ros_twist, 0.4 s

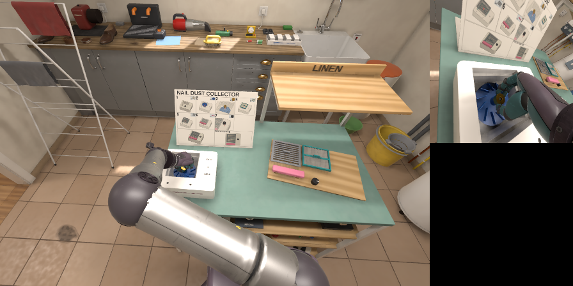R 525 329 55, 0 0 -100, 75 -66 0, 18, tips 9 30 123, 24 62 125, 7 64 124, -10 40 60, -21 39 54. Base. Camera 20 161 846, 64 3 -76, 4 -100 0

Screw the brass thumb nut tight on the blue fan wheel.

twist: {linear: {x: 0.000, y: 0.000, z: 0.000}, angular: {x: -0.01, y: 0.00, z: -0.02}}
gripper: {position: 0.003}
thumb: {thumb_x: 0.006, thumb_y: 0.001, thumb_z: 0.001}
index: {index_x: 0.000, index_y: 0.000, index_z: 0.000}
middle: {middle_x: 0.000, middle_y: 0.000, middle_z: 0.000}
ring: {ring_x: 0.000, ring_y: 0.004, ring_z: -0.009}
little: {little_x: -0.001, little_y: 0.002, little_z: -0.002}
cmd_vel: {linear: {x: 0.000, y: 0.000}, angular: {z: 0.000}}
